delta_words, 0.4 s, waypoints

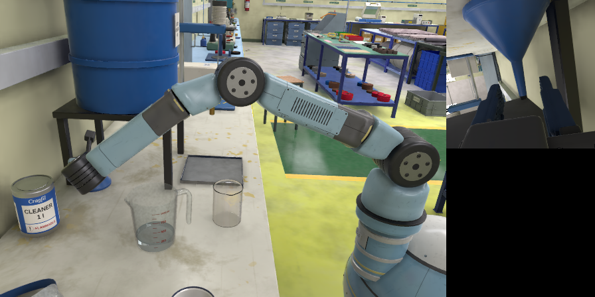R -395 480 1002, -29 28 91, -95 0 -30, 45. Camera 586, 1 39 92, 100 -3 0

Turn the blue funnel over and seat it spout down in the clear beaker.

R left 12 down 12 away 46
